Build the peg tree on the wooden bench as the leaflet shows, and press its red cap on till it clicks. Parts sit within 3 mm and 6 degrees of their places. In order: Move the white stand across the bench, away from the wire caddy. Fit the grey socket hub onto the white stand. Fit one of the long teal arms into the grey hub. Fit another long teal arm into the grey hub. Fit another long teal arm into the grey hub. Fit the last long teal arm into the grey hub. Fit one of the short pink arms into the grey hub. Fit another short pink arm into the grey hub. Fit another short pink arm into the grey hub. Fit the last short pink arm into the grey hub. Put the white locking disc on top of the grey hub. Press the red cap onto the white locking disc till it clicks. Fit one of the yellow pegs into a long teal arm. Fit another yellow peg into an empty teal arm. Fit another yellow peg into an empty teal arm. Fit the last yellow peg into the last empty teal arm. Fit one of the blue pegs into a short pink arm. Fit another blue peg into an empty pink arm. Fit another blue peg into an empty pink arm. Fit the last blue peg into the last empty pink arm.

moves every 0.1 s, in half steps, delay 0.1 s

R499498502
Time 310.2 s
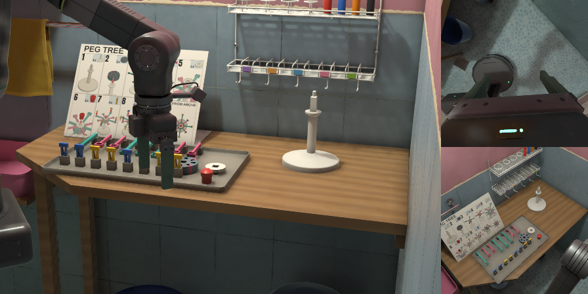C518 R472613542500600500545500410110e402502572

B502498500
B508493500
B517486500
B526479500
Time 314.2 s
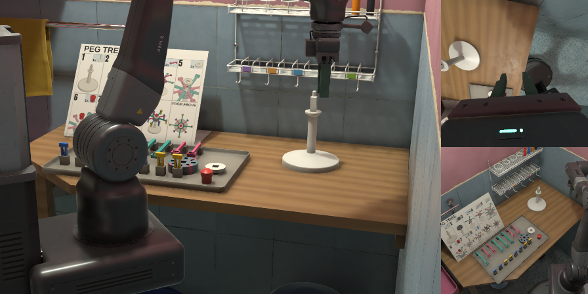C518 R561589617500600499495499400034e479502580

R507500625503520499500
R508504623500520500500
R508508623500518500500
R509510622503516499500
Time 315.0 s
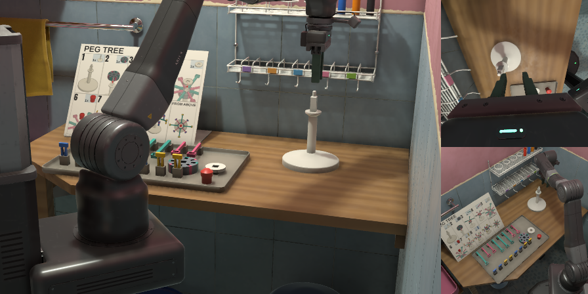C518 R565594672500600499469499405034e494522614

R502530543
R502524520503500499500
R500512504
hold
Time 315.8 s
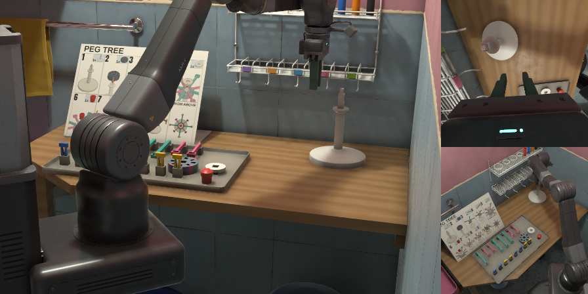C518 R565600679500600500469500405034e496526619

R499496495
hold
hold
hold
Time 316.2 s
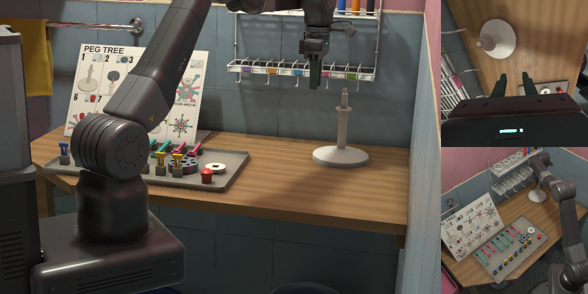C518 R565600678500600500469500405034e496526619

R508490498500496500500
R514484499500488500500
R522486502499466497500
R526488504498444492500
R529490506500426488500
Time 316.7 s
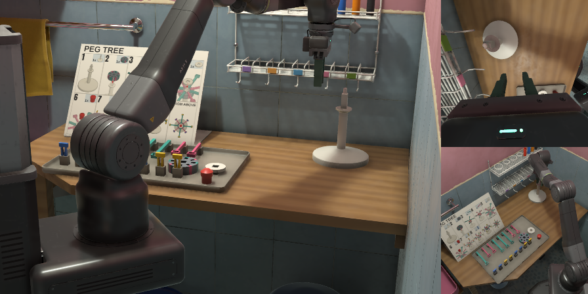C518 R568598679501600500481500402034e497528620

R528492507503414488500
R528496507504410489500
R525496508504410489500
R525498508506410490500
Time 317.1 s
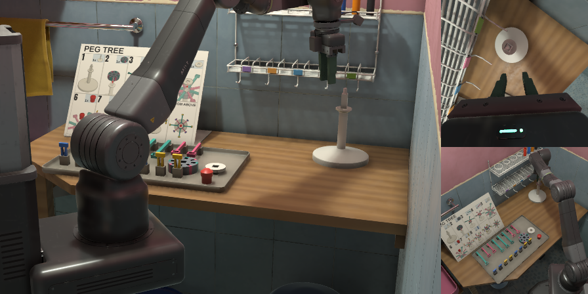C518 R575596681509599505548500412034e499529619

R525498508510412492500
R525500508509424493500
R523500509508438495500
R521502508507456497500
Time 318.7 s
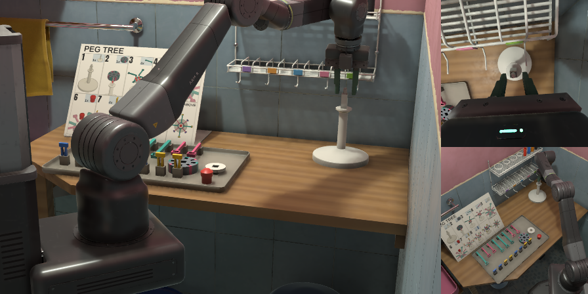C518 R588607687506598519596500471034e509539622

R500534504501500498473
R499516502
hold
hold
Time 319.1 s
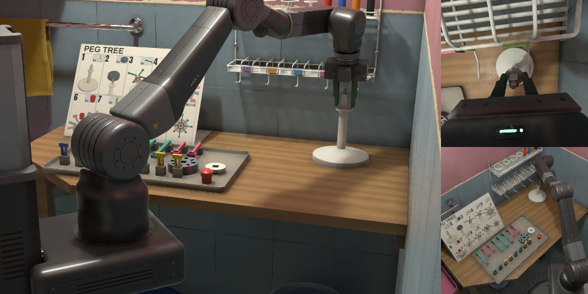C518 R588615689506598520596499471026e509541623

hold
R501496498500500500500
hold
R499494497
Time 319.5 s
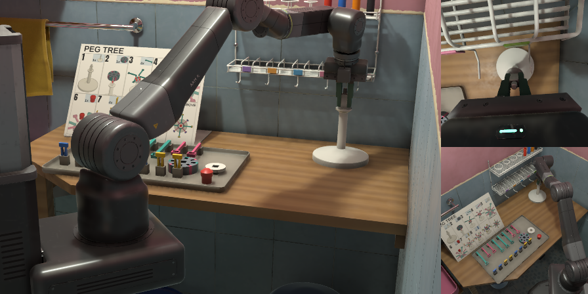C518 R588615689506598520596500471016e510542624

R499492497
R500484496
R498474492
R485464477501504498500
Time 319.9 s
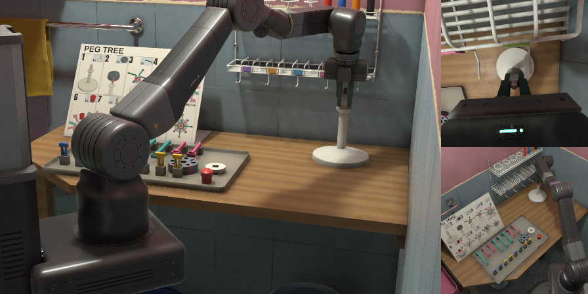C518 R588615689506598519596500471016e510542623

R471460459503510499500
R451458434502520501500
R436468411499528502500
R427480399499536502500
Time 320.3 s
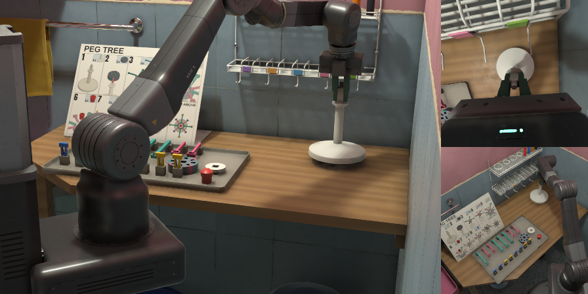C518 R582608681508598520593500463016e503530616

R427490396499542502500
R429494397499542502500
R429498400499538502500
R433506409501530503500
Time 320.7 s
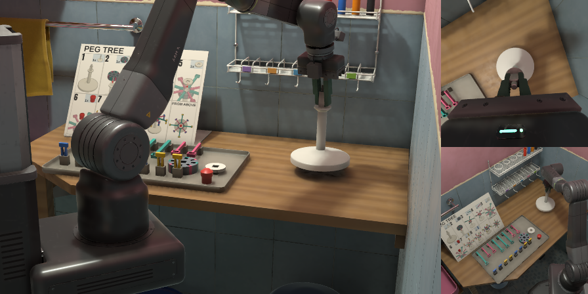C518 R565607656515598516576499435016e485509598

R442510421499522502500
R458516442499512502500
R473518463
R488516481
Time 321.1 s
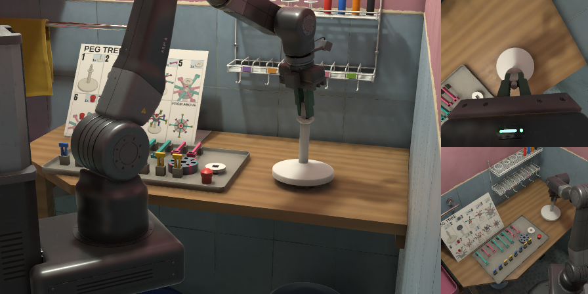C518 R554611642516598514566500425016e479504591

R497508493
R498506499
R497504501
hold
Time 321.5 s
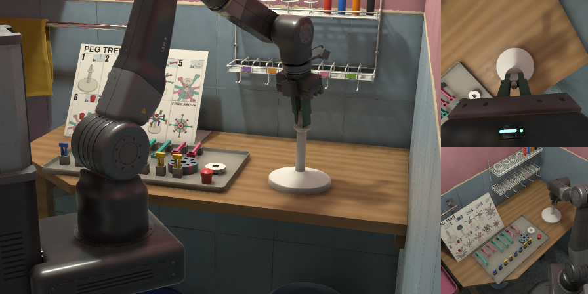C518 R554615640516598514566500425016e480505591

hold
R498502499500500500518
hold
hold
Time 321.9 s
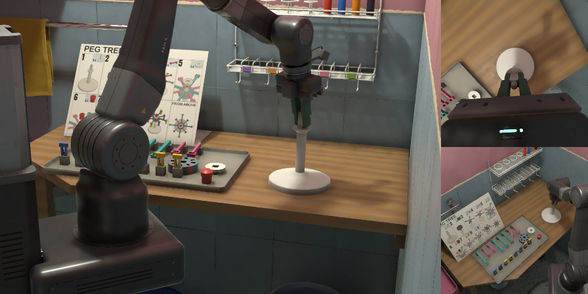C518 R554615640516598514566500425022e480505591

hold
R498496496
R496482495
R496464495
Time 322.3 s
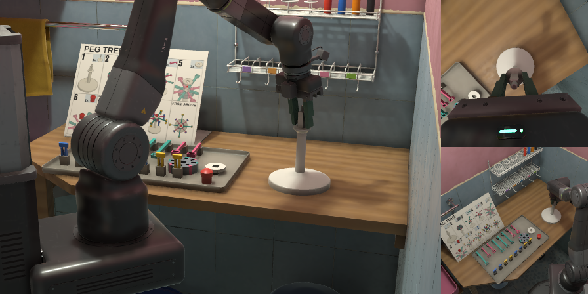C518 R553615640516598514566500425034e480505591

R494436494
R490418494
R475430499
R457454509499500502516
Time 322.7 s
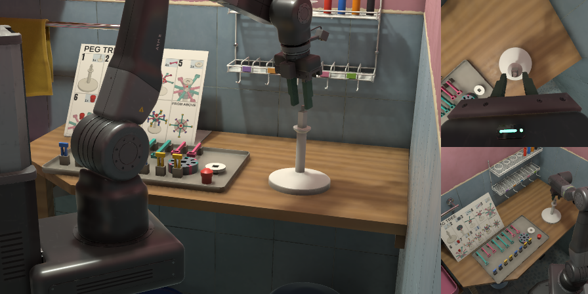C518 R551599640516598514566500425034e473501585

R426482519498502503500
R399504529497506505531
R387522530494506506500
R387532530493506508540
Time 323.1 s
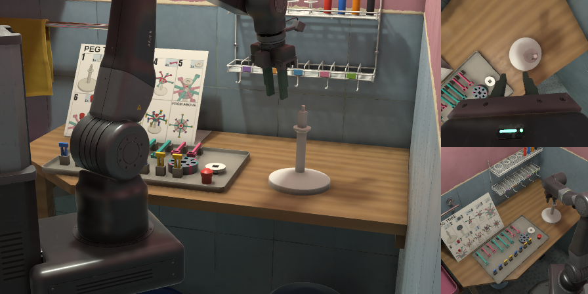C518 R531599645513599510564500423057e464499583

R389542530495508509523
R389548530495508509519
R392556529495508509500
R396562527495508509500
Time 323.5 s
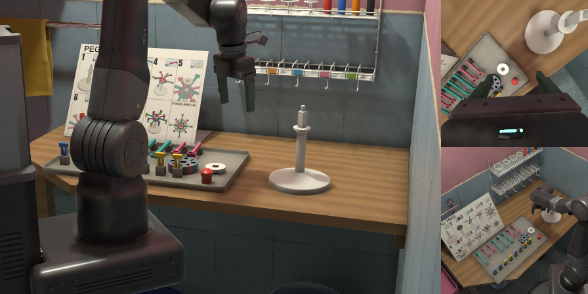C518 R507610652509599505559499419094e459499586

R401568525496508511500
R406574525497508510500
R415582522498506508500
R426588519498506508500
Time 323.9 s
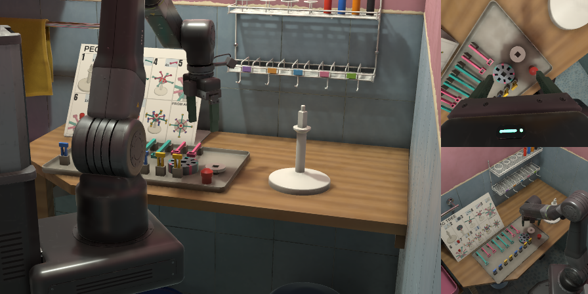C518 R487626657503600501555499416094e456502597

R448584513499504506500
R467574508498502503500
R485554502
R496534500
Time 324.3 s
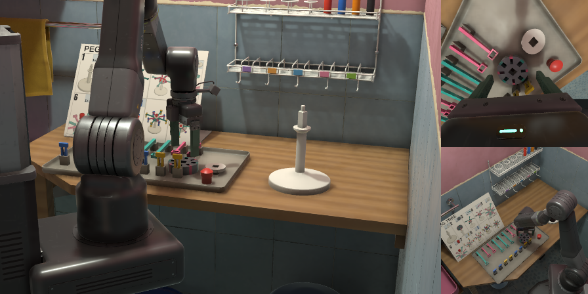C518 R479640660501600499553499415094e455507608

R498516499502500501500
hold
hold
hold
hold
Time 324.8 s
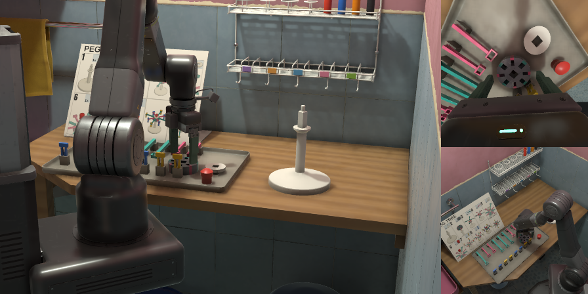C518 R479644660500600500553500415094e455509612

hold
hold
hold
hold
R501498498
hold
R501500498
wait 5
R500508500
R497518501
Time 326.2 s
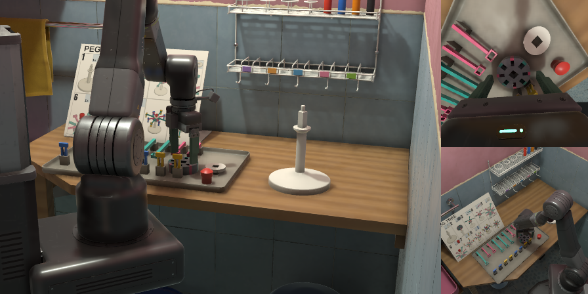C518 R479644660500600500553500415094e455509613

R497522501
R498518499500500500474
R499510497
hold
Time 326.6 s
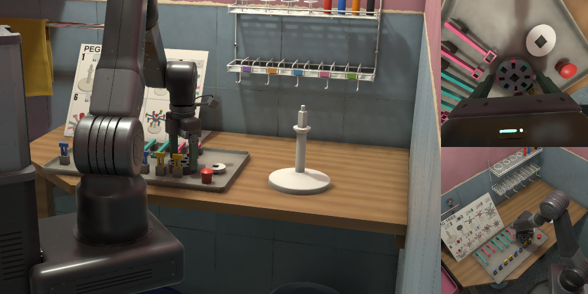C518 R478648660500600500553500415094e456511616

hold
hold
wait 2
R500496500
R500492500
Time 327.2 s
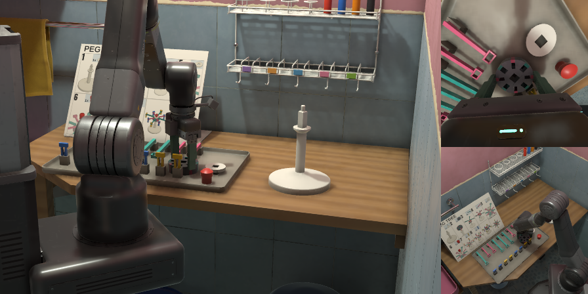C518 R478648660500600500553500415079e456511616

R499482497
R502468497500502500500
R507442497500504500500
R514418497500508500500
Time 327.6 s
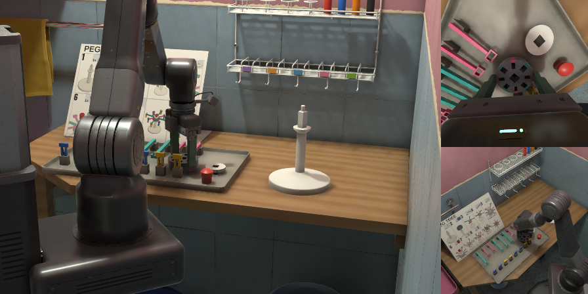C518 R479643660500600500552500415079e455508610

R529402490500512500500
R547398484500518500500
R564404482500522500500
R576412478500524500500
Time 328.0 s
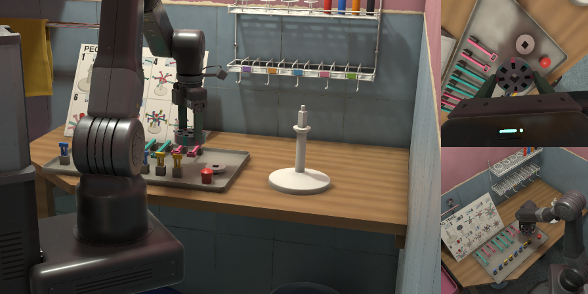C518 R486622658500600500542500409079e456501595

R584422476500524500500
R592428474500526500500
R598436472498526499500
R602444470498526499500
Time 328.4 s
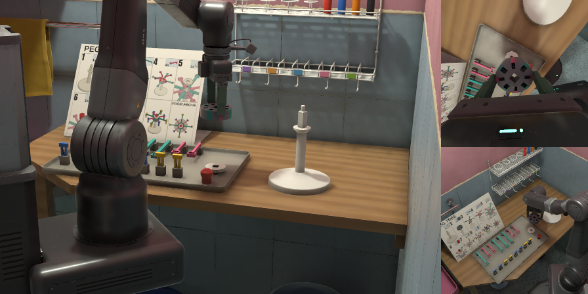C518 R502608654499600501527501404079e459500588

R603450471500526500500
R606456470500526500500
R609462469499524497500
R609470469499520497500
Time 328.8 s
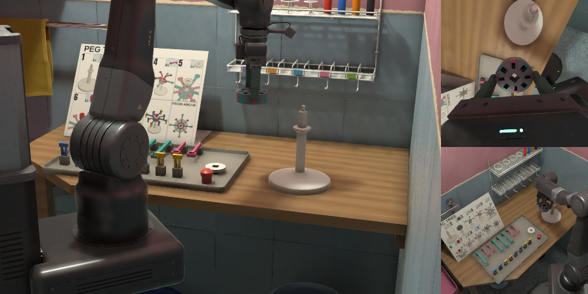C518 R528595647499600500505500400079e468501588

R602478470500516500500
R590488474500512500500
R568502480
R543514486
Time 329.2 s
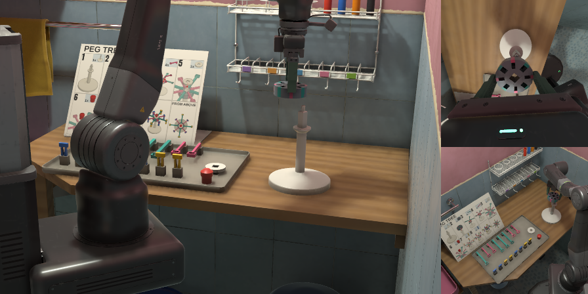C518 R547592642499600500495500400079e476504590

R520520493
R504518498
R498512499
R498508499
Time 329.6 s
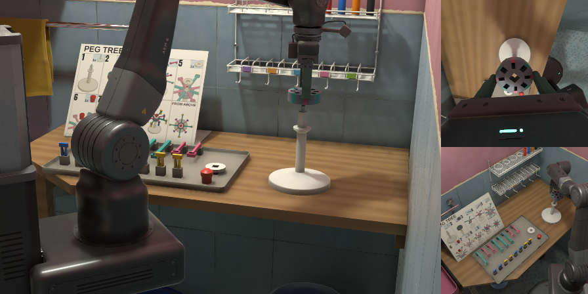C518 R553596640500600500494500400079e481505592

hold
hold
hold
hold
hold
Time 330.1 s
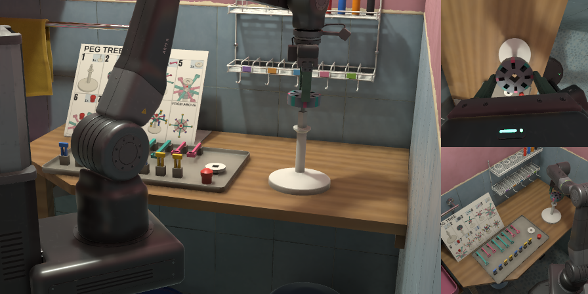C518 R553597640500600500494500400079e481506592

R497498498
hold
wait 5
R497506498
R497516498
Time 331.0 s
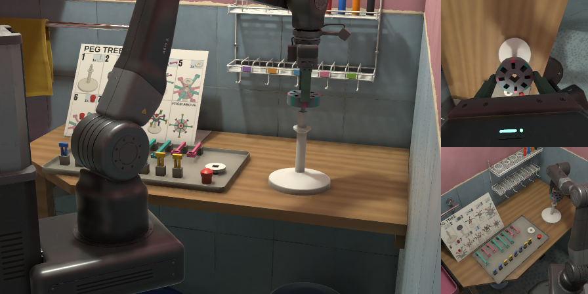C518 R553597640500600500494500400079e481506592

R499522497498500499500
R499522497
R498528499
R498536499
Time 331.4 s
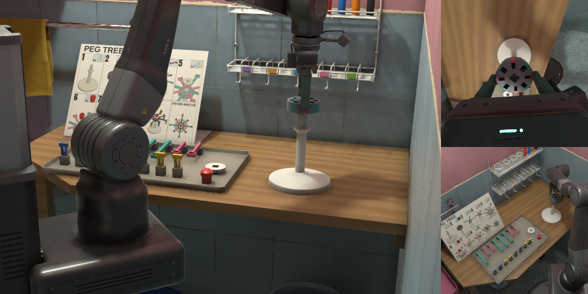C518 R553601640500600499494499400079e482506593

R498538499
R499534497
R499524497
R498516499
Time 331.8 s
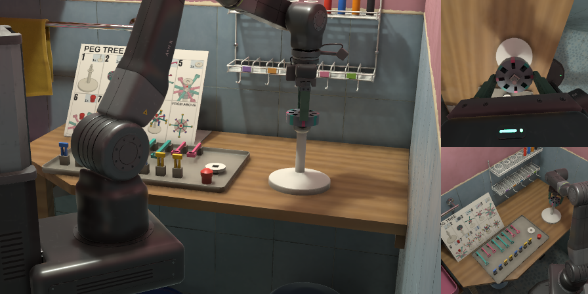C518 R553610640500600499494499400079e485508596

R498508499
hold
hold
R499500497500500500515
hold
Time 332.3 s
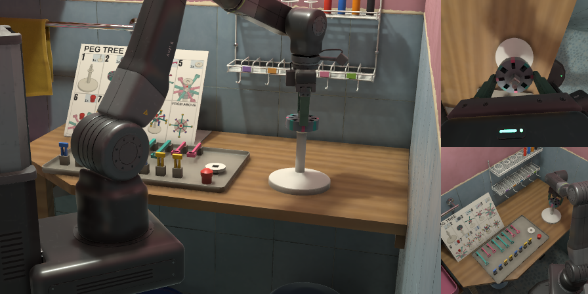C518 R553612640500600500494500400079e485509596

hold
hold
hold
R498498499
R498490499
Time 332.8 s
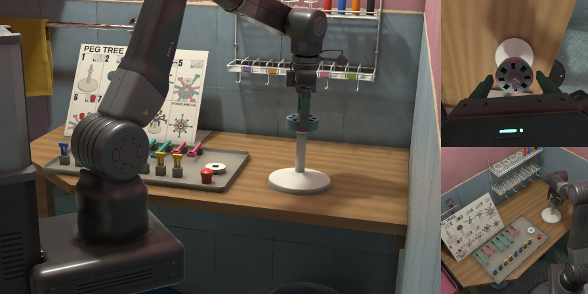C518 R553612640500600499494499400094e485509596

R498478499
R485466505500498500500
R466462517500494500497
R440466534501484498500
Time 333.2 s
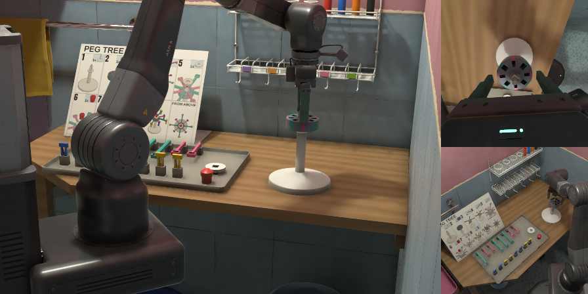C518 R551607641500600499496499400094e481507595

R409478551501472498500
R392490561501464498500
R387500565501458498471
R388506566501452498460
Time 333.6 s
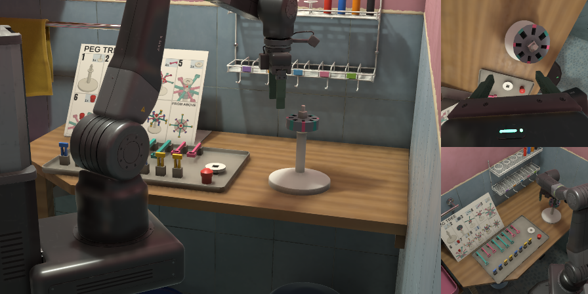C518 R532603653502600500518500402081e470503595

R388514564500448500477
R390518565502446501481
R390524565503444499500
R390530565503444499492
